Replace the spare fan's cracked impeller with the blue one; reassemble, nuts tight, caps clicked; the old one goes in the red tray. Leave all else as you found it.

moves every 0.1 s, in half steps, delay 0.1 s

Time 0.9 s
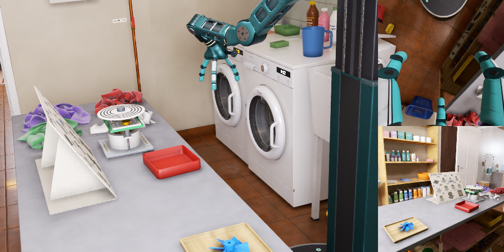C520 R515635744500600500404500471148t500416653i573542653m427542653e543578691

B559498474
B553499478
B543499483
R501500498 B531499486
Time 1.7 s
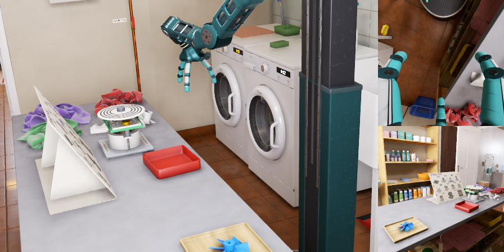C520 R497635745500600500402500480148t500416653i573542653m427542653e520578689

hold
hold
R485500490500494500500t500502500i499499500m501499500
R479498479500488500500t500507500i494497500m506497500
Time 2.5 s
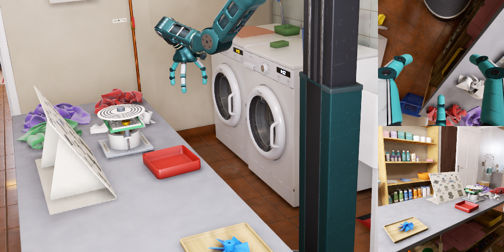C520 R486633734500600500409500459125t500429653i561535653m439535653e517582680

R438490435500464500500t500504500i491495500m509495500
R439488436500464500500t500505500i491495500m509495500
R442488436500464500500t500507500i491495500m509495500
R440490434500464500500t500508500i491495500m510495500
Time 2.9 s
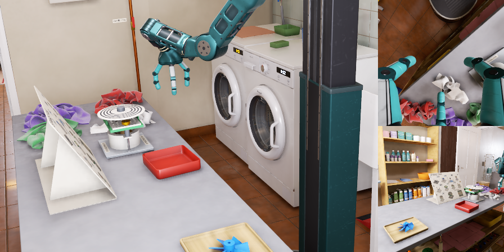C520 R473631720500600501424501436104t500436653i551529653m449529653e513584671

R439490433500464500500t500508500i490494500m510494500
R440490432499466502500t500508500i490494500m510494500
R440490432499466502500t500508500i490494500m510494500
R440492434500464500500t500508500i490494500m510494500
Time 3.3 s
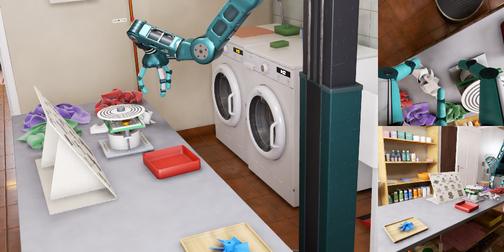C520 R459629705500600501443501418080t500446653i539523653m461523653e508584663

R440492434500464500500t500509500i489494500m511494500
R440494432499464502500t500512500i489494500m511494500
R440496432499464502500t500512500i495497500m505497500
R442498433500466500500t500513500i495497500m505497500
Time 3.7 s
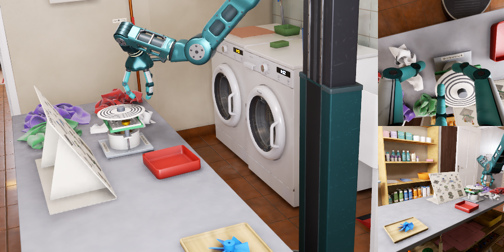C520 R446627690500600500468501405054t500459653i528516653m472516653e503582656

R442500433500466500500t500506499i498499499m502499499
R445500436499466502500t500508497i486492495m513492495
R455500448499472502500t500503500i499499500m501499500
R469500465499482502500t500504499i495497498m505497498
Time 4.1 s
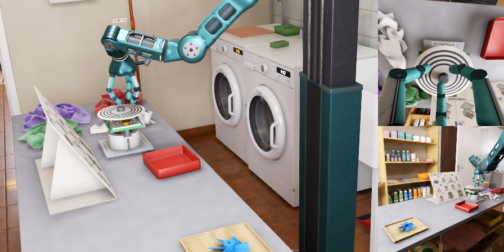C520 R434628677501600500492500400035t500469651i520511650m480512650e497579649

R483500483499490502500t500513496i488493494m513493494
Rt500502501i504502501m496502501
R500500500
Rt500494503
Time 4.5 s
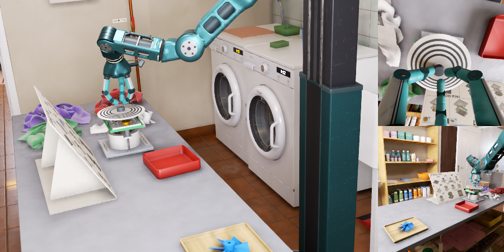C520 R432628674500600500496500400033t500473652i520512651m480512651e497578648

hold
hold
hold
R497512503
R492526506
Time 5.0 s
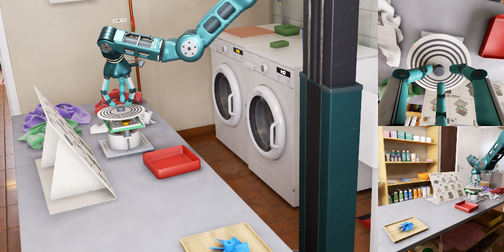C520 R432628674500600500496500400042t500471652i525514652m475514652e496578648

R493528505
R497524503
R500514500
hold
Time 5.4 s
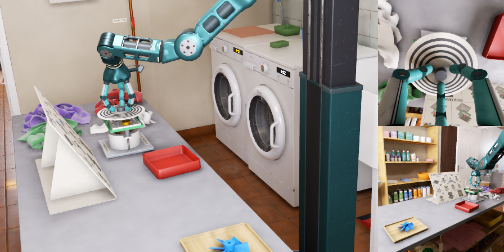C520 R431633675500600500496500400042t500471652i525515652m475514652e496577649

hold
R500502500
R500498500t500503500i499499500m502499500
Rt500508500i494496500m506496500
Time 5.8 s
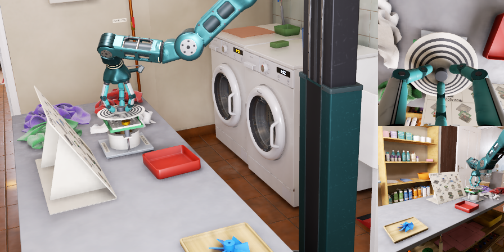C520 R431633675500600500496500400042t500471652i525515652m475514652e496577649

Rt500512500i490494500m510494500
Rt500511500i490494500m510494500
Rt500505500i496498500m504498500
Rt500502499
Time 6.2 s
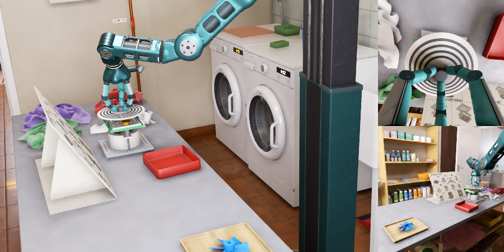C520 R431633675500600500496500400024t500481653i518510653m482510653e496577649

Rt500509495i489494494m511493494
Rt500517491i479488488m521488487
Rt500522488i474485482m527485482
Ri475485483
hold
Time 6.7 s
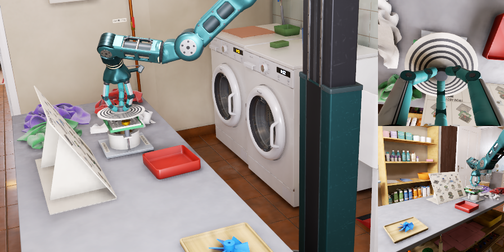C520 R431633675500600500496500400021t500482652i516509652m483510652e496577649

Rt500520489i476486484
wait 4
R500496497
hold
hold
R500466497
R500442497
R501458498
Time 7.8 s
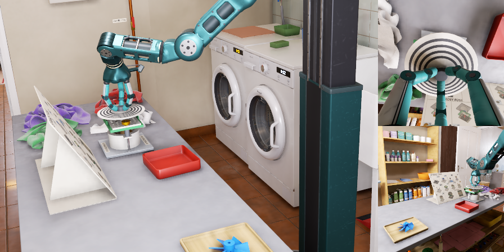C520 R431628675500600500496500400021t500482652i516509652m483510652e495577649

R502486501
hold
hold
hold
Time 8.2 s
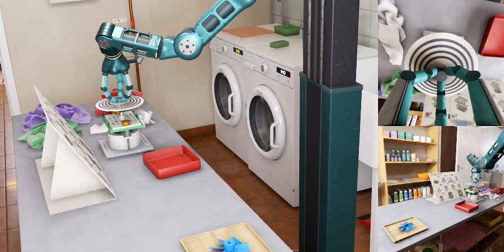C520 R431625675500600500496500400021t500482652i516509652m483510652e495576649

hold
R503500500
hold
hold
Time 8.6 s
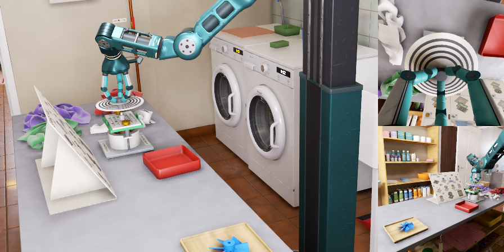C520 R431625675500600500496500400021t500482652i516509652m483510652e495577649

hold
R508502488500498500500
R519506472500494500500
R536510447500486500500
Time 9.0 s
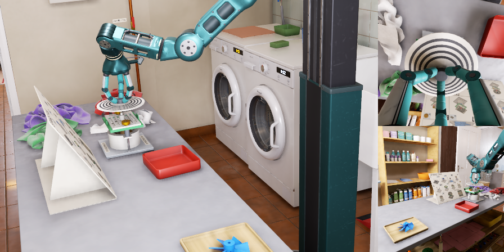C520 R433626673500600500498500400021t500482652i516509652m483510652e498579647

R550512424500482500500
R560514414501480498500
R562514411501478498500
R561516410500478500500
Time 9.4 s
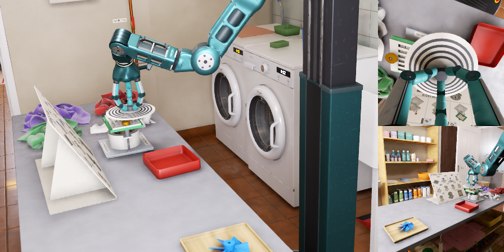C520 R445628655500600501513501401021t500482652i516509652m483510652e511590639

R561518410498478499500
R561522412498478499500
R561526412498478499500
R561532412498478499500
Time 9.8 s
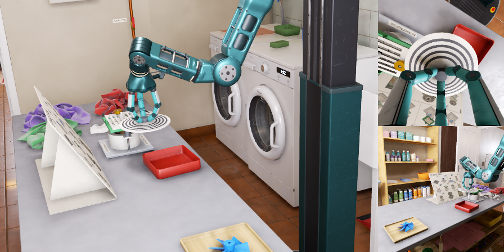C520 R458633635500600501530501405021t500482652i516509652m483510652e524597632

R558534413500480500500
R558536413500480500500
R560536414498478499500
R558536415498478499500
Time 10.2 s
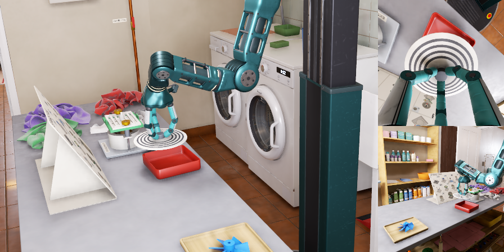C520 R471641616500600501545501411021t500482652i516509652m483510652e536600629

R557534414498480499500
R558534413498480499500
R560536414498478499500
R557542420498480499500
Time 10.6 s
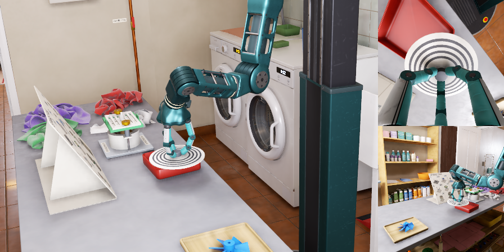C520 R484649597500600501559501419021t500482652i516509652m483510652e542601626

R551548427497482500500
R533554447497486500500
R519556472
R508542488498498499500
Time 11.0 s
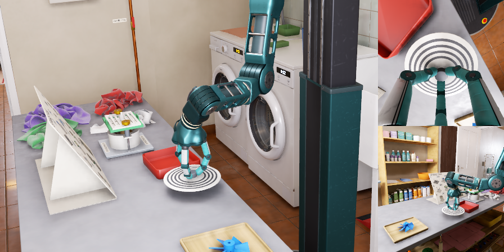C520 R492661585499600501566501425021t500482652i516509652m483510652e544601624

R501524498
R500510500
hold
hold
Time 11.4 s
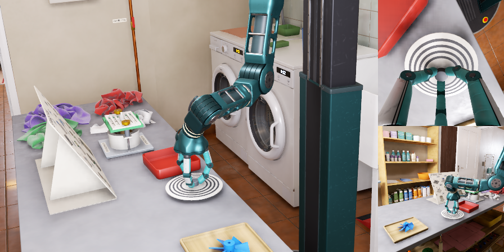C520 R492664585500600500566500425021t500482652i516509652m484510652e544601623

Rt500510495i487493493m514492492
R500500500t500499500i499500500m501500500
Ri501500500m499500500
R499498502t500499500i501501500m499501500
R499486502t500499500i501501500m499501500
R495470506500502500500t500501500i499500500m501500500
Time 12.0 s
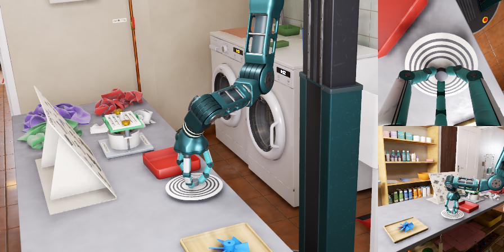C520 R492662585500600500567500425026t500480652i518511652m481511652e544601623

R482454524500510500500t500494500i504502500m496502500
R466446545500518500500t500493500i506503500m495503500
R452450564500524500500t500493500
R441458576500530500500t500496500m497502500
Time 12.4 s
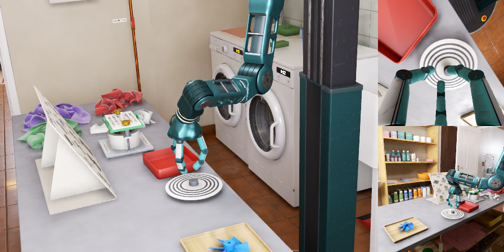C520 R485652594500600500557500418036t500474652i523513652m477513652e542601625

R437464581501532498500m498501500
R439464582503532500500
R439464582502532501500
R439464582502530501500
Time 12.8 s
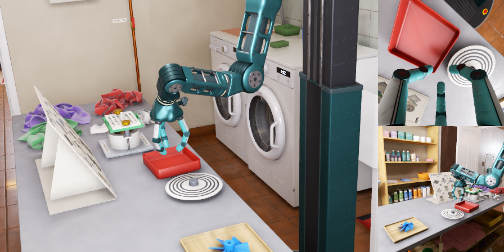C520 R472644612500600500535500407040t500472652i524514652m476514652e534600627

R437464581502528501500
R437464581501526498500
R439464579501522498500
R439464579502518501500
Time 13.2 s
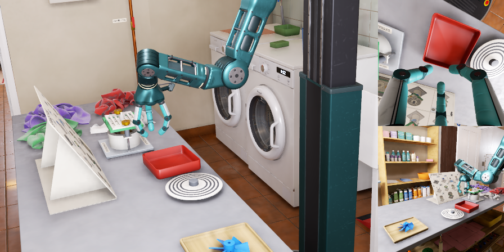C520 R459636629501600500517500401040t500472652i524514652m476514652e522596630

R439464582502514501500
R439464582502512501500
R443466577502516501500
R446468570502522501500
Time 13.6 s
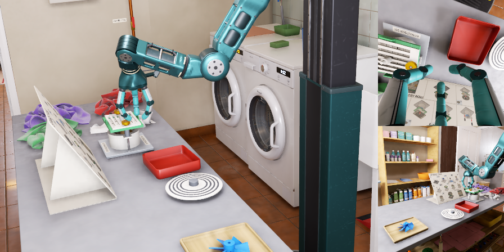C520 R446628647500600500505500400040t500472652i524514652m476514652e509589636

R454476558502528501500
R466488545502534501500
R475502531502536501500
R483516522500534500500
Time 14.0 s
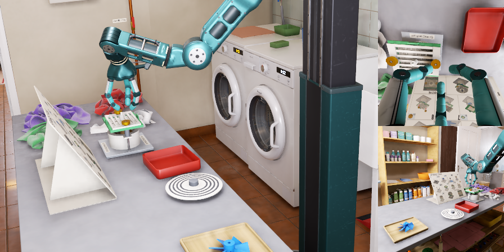C520 R437626658500600500481500402040t500472652i524514652m476514652e499581640

R491526513500522500500
R495530506500510500500
R500524500
R501514498
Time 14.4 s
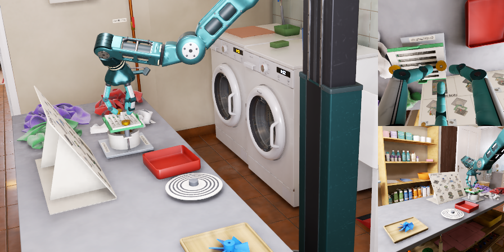C520 R436631660501600500471500404040t500472652i524514652m476514652e496578642

R501508498
R500504500
R500502500
hold
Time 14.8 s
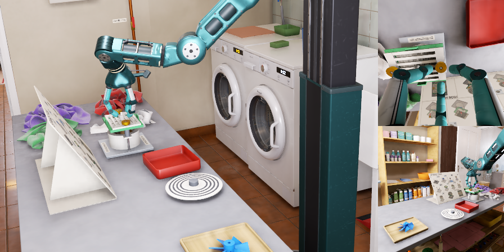C520 R436632660500600500471500404040t500472652i524514652m476514652e497579642

hold
R500500500
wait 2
R500502500500512500500t500501500i498499500m502499500
R500506500500522500500t500505499i494496498m506496498
R502508501500528500500t500501500i499499500m502499500
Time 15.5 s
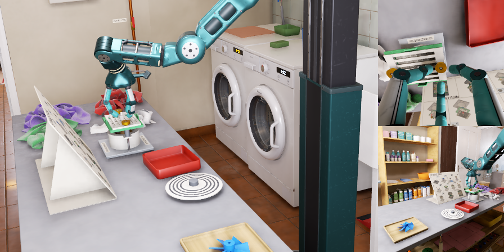C520 R436633660500600500463500407036t500473652i522513652m477513652e495577642

R500508500500530500500t500505499i494496498m506496498
R500512500500532500500t500499501i502501501m498501501
R502514501500532500500
R503518500500528500500
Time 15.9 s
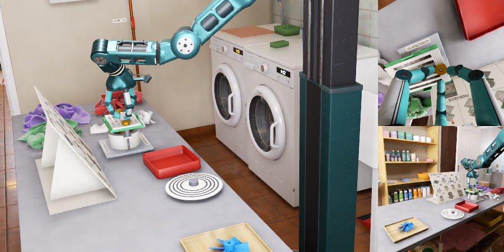C520 R436636660500600500442500418032t500475652i521512652m479512652e492573643

R500520500500522500500i502501501
R500520500500512500500
R500516500500506500500t500503500i498499500m502499500
R500510500500510500500t500505500i496497500m504498500
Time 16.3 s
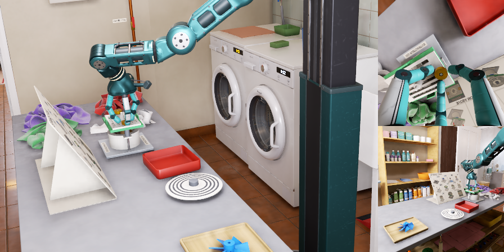C520 R437640660500600500433500425035t500475653i522513653m478513652e489570643

R500504500500516500500
R500500500500512500500t500503499i496498499m504498499
R500498500500496500500t500507497i491495496m508495496
R500500500500454500500t500501500i498499500m501499500
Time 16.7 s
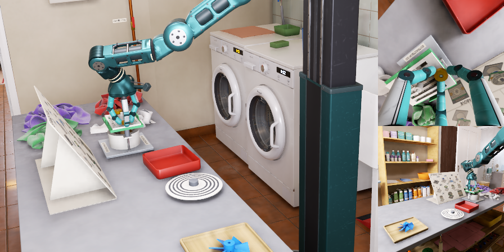C520 R436641660500600500429500429026t500479652i519511652m482511652e488569644

R500500500500412500500i499499499
R500498500500394500500t500504499i494497498m504498499
R500500500500390500500t500509496i490494495m509495496
R500502500500390500500i491495496
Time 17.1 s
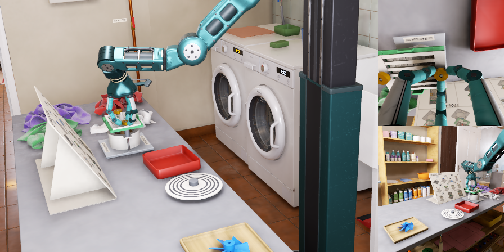C520 R436640660501600500494500400025t500479653i518510652m482510652e501583641

R503502500502390501500t500506497i494496497m506496497
R503500500500390503500t500504498i495497498m505497498
R503500500499390502500m504497498
R502500501500394500500t500506498i494496498m505497498
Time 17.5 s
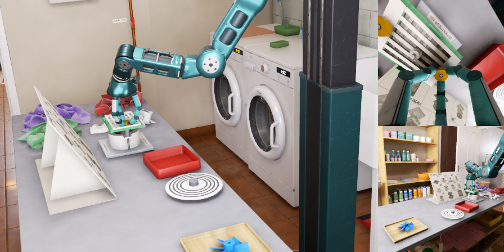C520 R436640659500600500570500428025t500479652i518510652m482510652e514592643

R502500501500406500500t500505498i495497498m505497498
R502500501499438502500t500502499i498499499m502499499
R502500501499470502500t500499500i501500500m499500500
Rt500498500i501501500
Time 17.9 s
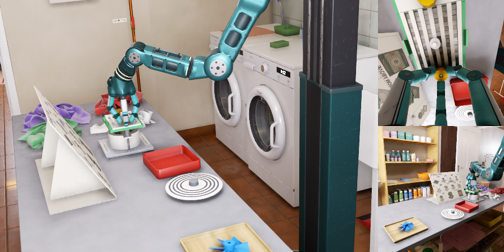C520 R436640660500600501595501470026t500479652i519511652m481511652e518594646

Rt500498500i502501500m499501500
Rt500497500i502501500m498501500
R500502500
hold
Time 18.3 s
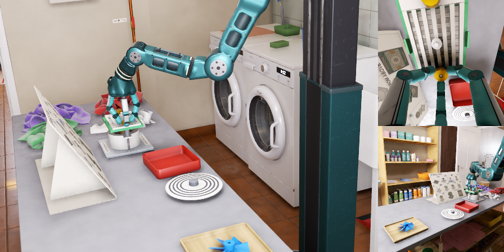C520 R436640660500600500595500470031t500476652i520512652m479512652e518594646

R500500500500506500500t500499500i501501500
R500500500500544500500m499501500
R501500498498588499500i501501500
R500500497500606500500
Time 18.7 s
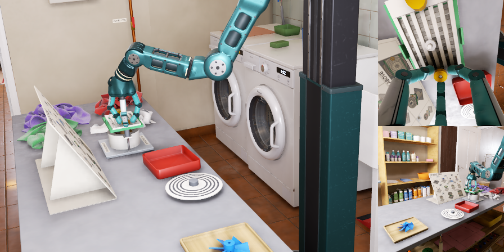C520 R437641660500600499580499440034t500475652i521512652m478512652e516593644

R498500499502610501500
R497498500503610500500
R497498500501610498500
R498500499500610500500
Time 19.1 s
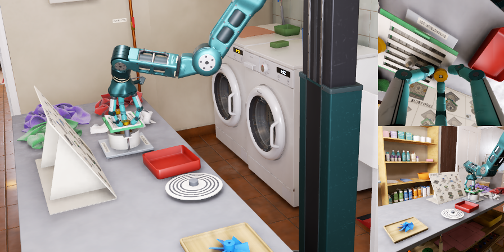C520 R437641660500600500510500401034t500475652i522513652m478513652e504586641

R498500499500610500500t500502500i498499500m502499500
R499498502498610499500i498499499m502499499
R500498503498602499500t500505498i493496497m507496497
R502498501501564498500t500509497i488493495m512493495
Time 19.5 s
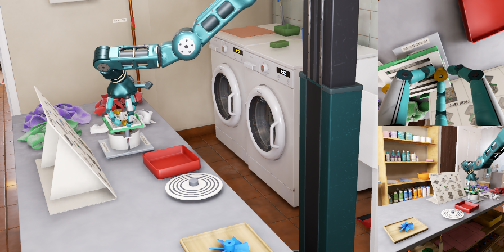C520 R436641660500600500435500424029t500477652i520511651m480511651e490571643

R502498501501514498500t500501500i502501501m500500501
R500500500500456500500i499500500m501500500
R500500500499412502500t500503498i494496497m505497497
R500500500500394500500t500509496i487493494m511494494
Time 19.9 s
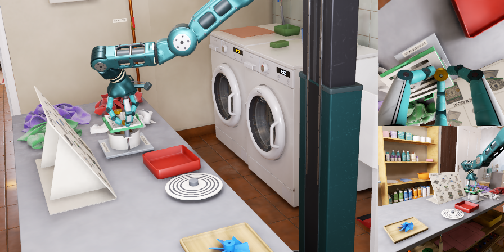C520 R436641660500600500455500411027t500478652i519511651m482510651e494576642

R500500500500390500500t500510496
R501500498500390500500t500508497
R503500500502388501500
R503500500502388501500
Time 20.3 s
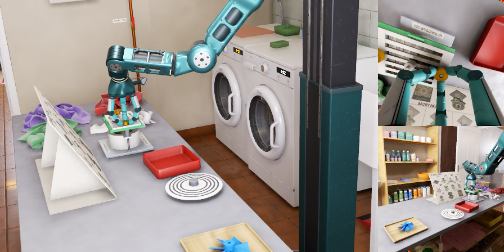C520 R436641660501600500535500406024t500480651i518510651m483510650e508588642

R503500500500390503500
R502500501499396502500
R502500501499406502500t500506498i492496497m507496497
R502500501499438502500t500502499i497499499m503499499
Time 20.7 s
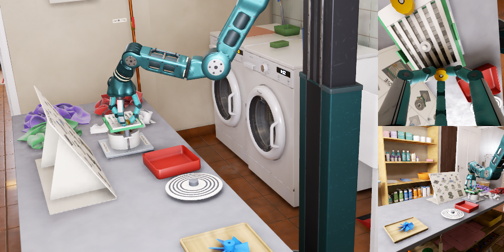C520 R436641659500600500591500458024t500480651i518510651m483510650e517594645

R502500501499478502500t500499500i501500500m499500500
R502500501500536500500t500499500i501501500
R502500501500584500500t500499500m499500500
R500500500499606502500
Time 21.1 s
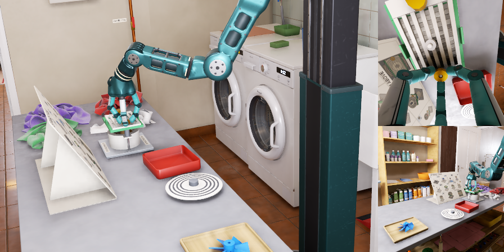C520 R437640660500600500580500440028t500478652i519511651m481511651e516593644

R498500499500610500500
R497500500500610500500
R497500500500610500500m501499499
R498500499501610498500
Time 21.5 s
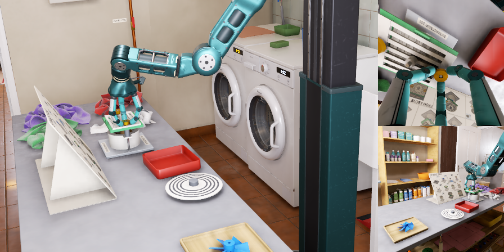C520 R437641660500600500510500401029t500477652i519511651m481511651e505586641

R498498499501610498500t500501501i502501501m498501501
R499498502500610500500t500501500i499500500m500500501
R499498502500602500500t500504499i494497498m505497499
R500498500501564498500t500508496i489493495m511494495
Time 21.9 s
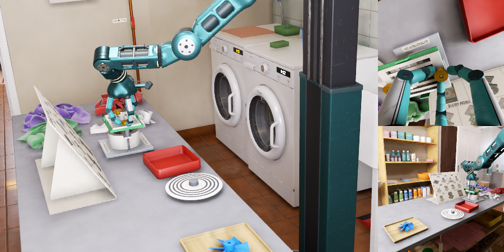C520 R436641660500600500435500424028t500478652i519511652m481511652e490571643

R500498500500514500500t500510496i487492494m513493494
R500500500497456500500t500506498i490494496m509495496
R500500500497412500500t500504499i492496497m506497498
R500500500500394500500t500505498
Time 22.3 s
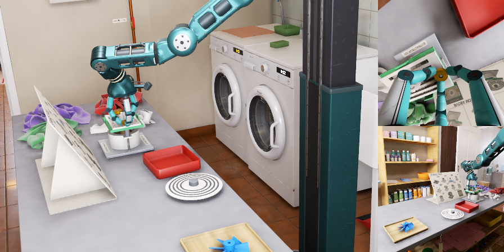C520 R436641660500600499455499411025t500480651i518510651m483510651e494576642

R500500500502390501500t500507497i490494495m508496496
R500500500502390501500i489493494m510494495
R500500500502388501500t500508497i488493494
R502500501500390500500
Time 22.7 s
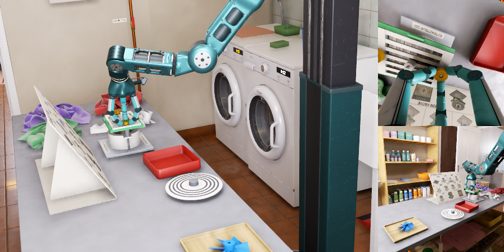C520 R436641660500600500536500407024t500480651i518510651m483510651e508588642

R502500501500392500500
R502500501500396500500
R502500501499406502500t500506498i491495496m507496497
R499500502499438502500t500502499i497498499m503499499
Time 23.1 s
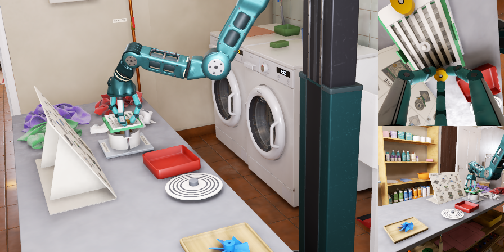C520 R437640660500600500591500458024t500480651i518510651m483510651e517594645

R499500502499470502500t500499500i501500500m499500500
R500500500500490500500t500498500i501501500
R500500500500498500500t500498500i501501500m499501500
R500502500
